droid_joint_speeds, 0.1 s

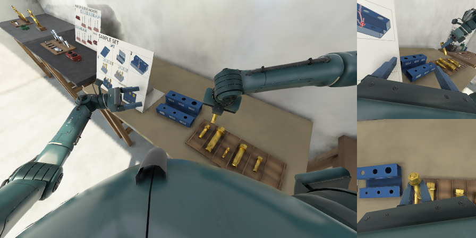R joints 97 49 -108 128 58 -87 114, 430 -218 146, 42 -24 -88, -52 -86 -1, 18. L joints 38 23 -25 59 -61 74 -89, 572 105 130, 15 -99 -6, -99 -15 0, 98. Torso joints 402. Base. Head -9 52. Camera 104 -11 524, 61 -9 -78, -15 -99 0

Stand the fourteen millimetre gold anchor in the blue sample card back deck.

[-0.07, -0.80, -0.09, -0.59, -0.49, -0.18, 0.17, 0.89, 0.01, 0.00, 0.00, -0.01, 0.00, 0.00, 0.00, 0.11, -0.004, 0.000, 0.000, 0.00, 0.00, 0.00]
